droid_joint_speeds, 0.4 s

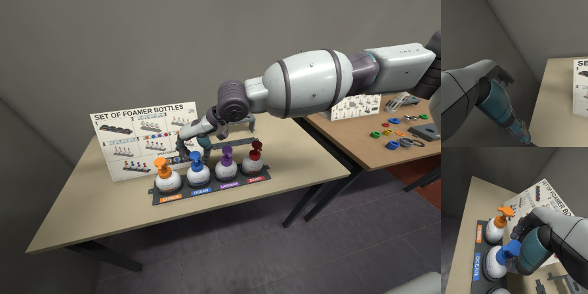R joints 133 48 -112 124 80 -38 20, 603 -23 177, 2 3 -100, 48 88 4, 49, tips 21 23 153, 33 93 154, 9 92 155. L joints 5 107 41 121 77 -93 81, 604 461 401, -1 0 -100, -73 -68 1, 119, tips 21 14 152, 30 -130 154, 6 -130 154. Torso joints 436. Base. Head -14 44. Camera 216 -21 575, 70 -18 -69, -25 -97 0

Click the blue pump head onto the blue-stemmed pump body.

[0.13, 0.10, 0.05, 0.03, 0.16, -0.12, 0.01, 0.59, 0.000, 0.000, 0.000, 0.000, 0.000, 0.000, 0.000, 0.000, 0.000, -0.01, 0.00, -0.01, 0.01, -0.01, 0.01, 0.01, 0.00, 0.000, 0.000, 0.000, 0.000, 0.000, 0.000, 0.000, 0.000, 0.000, 0.005, 0.000, 0.000, 0.000, 0.00, 0.00]
